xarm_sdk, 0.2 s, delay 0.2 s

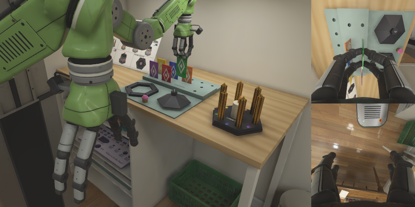R 362 -139 225, 0 0 -100, 0 100 0, 126, tips 18 -74 147, 18 74 147, -18 74 147, -18 -74 147. L 203 646 182, 0 1 -100, -26 -97 -1, 0, tips 18 6 145, 18 -6 146, -18 -6 145, -18 6 145. Base. Camera 586 -384 501, -40 79 -46, 89 45 1
right.set_servo_cartesian([362.0, -139.1, 225.4, -179.9, -0.1, 180.0])
right.set_gripper_position(850)
right.move_thumb(18.4, -73.8, 146.7)
right.move_index(18.4, 73.6, 146.7)
right.move_middle(-18.4, 73.6, 146.7)
right.move_ring(-18.4, -73.6, 146.7)
left.set_servo_cartesian([203.4, 645.8, 181.6, -179.7, 0.0, -15.0])
left.set_gripper_position(0)
left.move_thumb(18.4, 5.8, 145.2)
left.move_index(18.4, -5.9, 145.9)
left.move_middle(-18.4, -6.1, 145.5)
left.move_ring(-18.4, 5.8, 145.3)
base.move(0.0, 0.0, 0.0)

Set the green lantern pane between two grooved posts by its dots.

right.set_servo_cartesian([362.1, -139.7, 225.3, -180.0, 0.0, 180.0])
left.set_servo_cartesian([268.8, 597.2, 224.8, -179.9, 0.3, -32.0])
left.move_thumb(18.4, -24.9, 122.7)
left.move_index(18.4, 37.7, 108.5)
left.move_middle(-18.4, 36.9, 109.5)
left.move_ring(-18.4, -36.6, 109.5)
